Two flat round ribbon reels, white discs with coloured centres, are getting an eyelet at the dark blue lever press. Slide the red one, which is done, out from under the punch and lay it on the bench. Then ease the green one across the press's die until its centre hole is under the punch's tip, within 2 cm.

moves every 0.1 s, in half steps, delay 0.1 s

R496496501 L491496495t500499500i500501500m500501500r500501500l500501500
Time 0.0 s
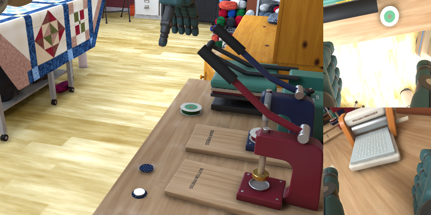C525 R473624294571540558550530419156t500404681i543593684m514593684r486593684l457593684e363590309 L512585596500600500455500411156t500597680i543407683m514407683r486407683l457407683e439523556

L491496495500498500500t500494500i500506500m500506500r500506500l500506500
L493498495498494498500t500488500i500512500m500512500r500512500l500512500
R498498498 L494500489493482497500t500488500i500512500m500512500r500512500l500512500
L496504485489468494500t500489500i500511500m500511500r500511500l500511500
L495508479485456494500t500490499i500511500m500511500r500511500l500511500
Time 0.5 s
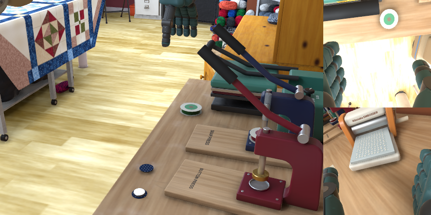C525 R473624294571540558550530419156t500404681i543593684m514593684r486593684l457593684e363590309 L513586595502600497464497407142t500586681i543418684m514418684r486418684l457418684e439524556

L496508474481444493500t500490500i500511500m500511500r500511500l500511500
L499508468477436494500t500490500i500511500m500511500r500511500l500511500
L499506466475434496500t500490500i500511500m500511500r500511500l500511500
L500506464473434498500t500490500i500511500m500511500r500511500l500511500
L502504461470434501500t500490500i500511500m500511500r500511500l500511500
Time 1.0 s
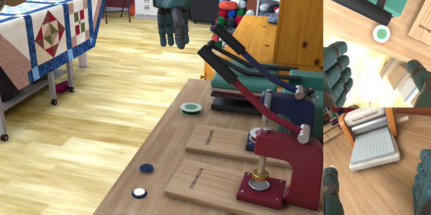C525 R473624294571540558550530419156t500404681i543593684m514593684r486593684l457593684e363590309 L515589588512597481518479404114t500573681i543434684m514434684r486434684l457434684e435521558

L502504459468434503500t500490500i500504500m500504500r500504500l500504500
L504504459466434505500t500490500i500504500m500504500r500504500l500504500
L504504459467434509500t500501500i500500499m500500499r500500499l500500499
L504504459465436512500t500498500i500503500m500503500r500503500l500503500
L504506459463436512500t500497500i500503500m500503500r500503500l500503500
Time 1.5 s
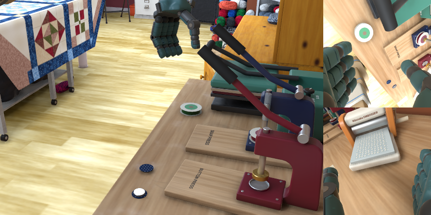C525 R473624294571540558550530419156t500404681i543593684m514593684r486593684l457593684e363590309 L518592577525590464570458443097t500564681i543441683m514441683r486441683l457441683e432516559

L503506457460436515500t500497499
L502506459460438516500t500497499
L504506459458440519500t500501500i500500499m500500499r500500499l500500499
L504508459457440521500t500496500i500502500m500502500r500502500l500502500
L506508459457440521500t500498500i500501500m500501500r500501500l500501500
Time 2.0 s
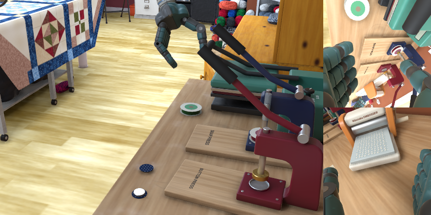C525 R473624294571540558550530419156t500404681i543593684m514593684r486593684l457593684e363590309 L522595567538578450592462510092t500562680i543444683m514444683r486444683l457444683e430514559

L504510463457442521500t500496500i500501500m500501500r500501500l500501500
L506510463455444521500t500499500i500499500m500499500r500499500l500499500
L506512463453444522500t500499500
L508512462453444524500
L508512462453446524500
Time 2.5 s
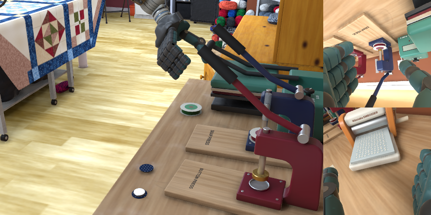C525 R473624294571540558550530419156t500404681i543593684m514593684r486593684l457593684e363590309 L526600558553564444574498567089t500559680i543444683m514444683r486444683l457444683e428515561

L512512462451448524500
L512514462451450524500
L514516459451450524500
L516518459451450526500
L518518459450452526500
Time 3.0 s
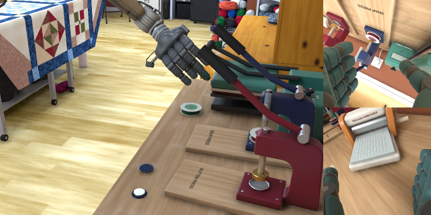C525 R473624294571540558550530419156t500404681i543593684m514593684r486593684l457593684e363590309 L531606548567552447529547583089t500559680i543444683m514444683r486444683l457444683e424521563

L519516456449452524500
L521516456449452524500
L522516458449452524500
L522514458449452524500
L522514458449452524500
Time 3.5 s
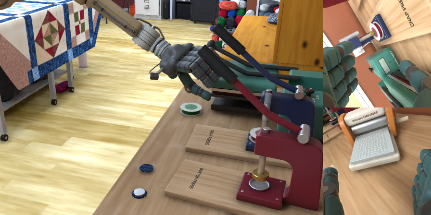C525 R473624294571540558550530419156t500404681i543593684m514593684r486593684l457593684e363590309 L539613538578546458479583552089t500559680i543444683m514444683r486444683l457444683e419533566

L524514458449452522500
L524512458447452523500
L522508460447452521500
L520508460449450520500
L516510461449450520500
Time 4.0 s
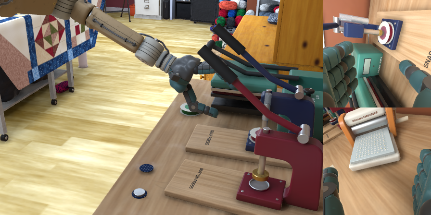C525 R473624294571540558550530419156t500404681i543593684m514593684r486593684l457593684e363590309 L547619527585546473450586490089t500559680i543444683m514444683r486444683l457444683e418550564

L514510459447450521500
L514512461447450521500
L514512461448450518500
L516514459448450518500
L514512463454454517500
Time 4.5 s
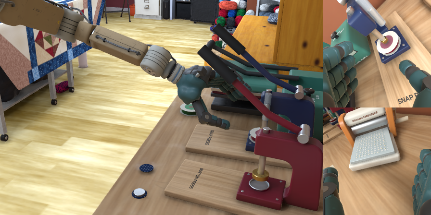C525 R473624294571540558550530419156t500404681i543593684m514593684r486593684l457593684e363590309 L552624517584553491457556429089t500559680i543444683m514444683r486444683l457444683e422568557

L513512466460462515500
L508508474473474510500
L504504487485484506500
L499498496
hold
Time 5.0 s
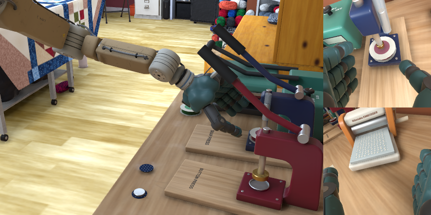C525 R473625294571540558550530419156t500404681i543593684m514593684r486593684l457593684e363590309 L555628510580560498476530408089t500559680i543444683m514444683r486444683l457444683e428580548

hold
L496496499500500500500
Lt500501500
L500496498i500499500m500499500r500499500l500499500
L506498499
L515504496498500498500
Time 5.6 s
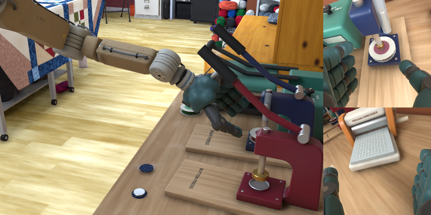C525 R473624294571540558550530419156t500404681i543593684m514593684r486593684l457593684e363590309 L555628510580560498475530408090t500560681i543444683m514444683r486444683l457444683e428580547

L529512491494502499500i500499500m500499500r500499500l500499500
L541516489494502501500
L545516489494500501500
L543512487
L536506486498500498500
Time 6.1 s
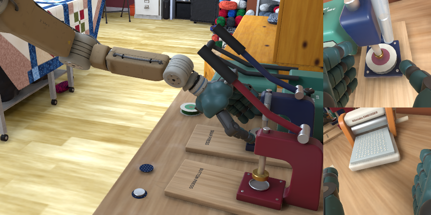C525 R473625294571540558550530419156t500404681i543593684m514593684r486593684l457593684e363590309 L565633508579560494475525407091t500560681i543443683m514443683r486443683l457443683e434585540

L532500487
L529498489
L521496491
L511496494t500499500i500501500m500501500r500501500l500501500
L504496499t500494500i500506500m500506500r500506500l500506500
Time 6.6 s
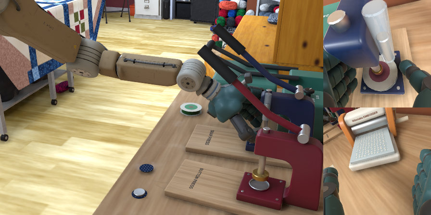C525 R473625294571540558550530419156t500404681i543593684m514593684r486593684l457593684e363590309 L574635505580560494474524406091t500560681i543443683m514443683r486443683l457443683e441588531

L498496502502500500500t500489500i500512500m500512500r500512500l500512500
L496496503t500488500i500512500m500512500r500512500l500512500
L496496503502500500500t500488500i500512500m500512500r500512500l500512500
Lt500488500i500512500m500512500r500512500l500512500
L498496502502500500500t500488500i500511500m500511500r500511500l500511500
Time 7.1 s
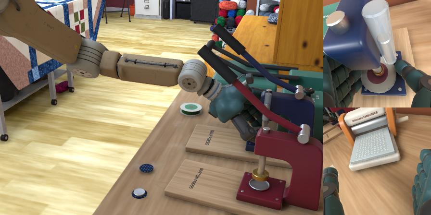C525 R473625294571540558550530419156t500404681i543593684m514593684r486593684l457593684e363590309 L574635506580560494474526407067t500549681i543457683m514457683r486457683l457456683e442588530

L498498502t500501500i500505500m500505500r500505500l500499500
L496498503502498500500i500505500m500505500r500505500
L496500503502498500500t500496499i500502500m500502500r500502500l500501500
L496500503502500500500t500490498i500503499m500503499r500503499l500503499
L496502503502500500500t500486498i500505499m500505499r500505499l500504499
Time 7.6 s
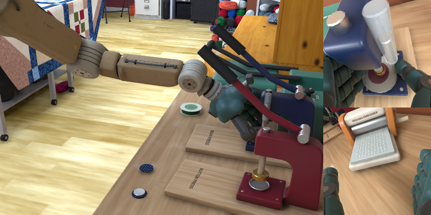C525 R473625294571540558550530419156t500404681i543593684m514593684r486593684l457593684e363590309 L575635506580560496475527407063t500550681i543460684m514461684r486461684l457460684e442588530

L497502505504500499500t500486498l500505499
hold
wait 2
L494500503
L490498504
L481496505
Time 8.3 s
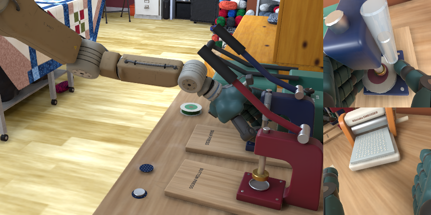C525 R473625294571540558550530419156t500404681i543593684m514593684r486593684l457593684e363590309 L574635507580560496475529408062t500548680i543461684m514461684r486461684l457460684e442588530

L469494507
L456494513
L446494517500500500500
L444494515
L444496515
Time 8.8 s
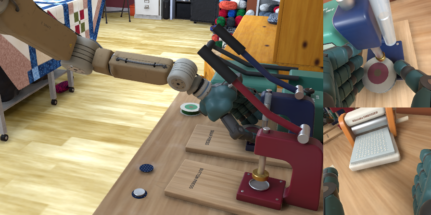C525 R473624294571540558550530419156t500404681i543593684m514593684r486593684l457593684e363590309 L566635509580560497475529408062t500548680i543461684m514461684r486461684l457460684e435587537

L442496515
L442496517
L442496517
L440498518
L432498519
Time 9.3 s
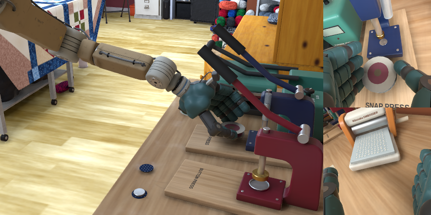C525 R473624294571540558550530419156t500404681i543593684m514593684r486593684l457593684e363590309 L551635514580560497475529408062t500548680i543461684m514461684r486461684l457460684e423581549

L424500520498498500500
L415500524498494500500
L409500525500492500500
L405502525500492500500
L405504525500492500500
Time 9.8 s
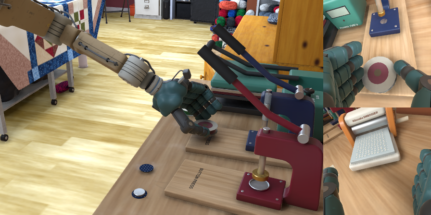C525 R473624294571540558550530419156t500404681i543593684m514593684r486593684l457593684e363590309 L530635520580560500479529407062t500548680i543461684m514461684r486461684l457460684e410569560

L413508524500494500500
L427512522500494500500
L448524516
L471532509
L488530504500498500500
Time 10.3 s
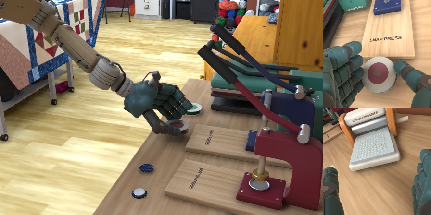C525 R473624294571540558550530419156t500404681i543593684m514593684r486593684l457593684e363590309 L509639525580560505484529406062t500548680i543461684m514461684r486461684l457460684e397562565

L496522501
L498512498
L498506500
hold
hold
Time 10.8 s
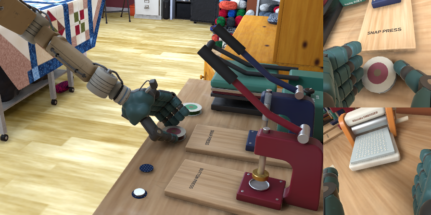C525 R473624294571540558550530419156t500404681i543593684m514593684r486593684l457593684e363590309 L508644526580559506484530406062t500547680i543460684m514460684r486460684l457460684e393570562

hold
Lt500494499i500503499m500503499r500503499l500503499
Lt500501500i500501500m500501500r500501500l500501500
Li500499500m500499500r500499500l500499500
Lt500502500i500498500m500499500r500499500l500498500
Lt500502500i500498500m500498500r500498500l500498500
Lt500502500i500498500m500498500r500498500l500498500
Lt500502500l500498500
Lt500502500
Lt500501500
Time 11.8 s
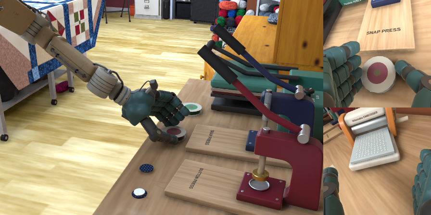C525 R473625294571540558550530419156t500404681i543593684m514593684r486593684l457593684e363590309 L508645525580560506484530406068t500551680i543457684m514457684r486457684l457457684e393570562

hold
Ll500498500
L497500507t500505500i500492500m500492500r500492500l500490500
L497496505t500507500i500490500m500490500r500490500l500486500
L499484504t500506500l500485499
L498464500l500493500
L496454503l500498500
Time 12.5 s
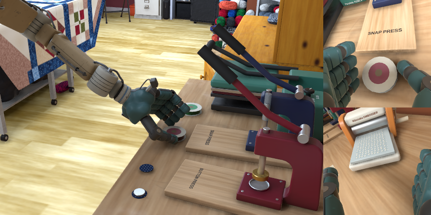C525 R473624294571540558550530419156t500404681i543593684m514593684r486593684l457593684e363590309 L508643526580560505485529405083t500555680i543447684m514447684r486447684l457447684e393568563

L499454508500498500500t500501500
L508462525500494500500l500501500
L520476549500488500500
L529488568498484500500
L533494580498482500500
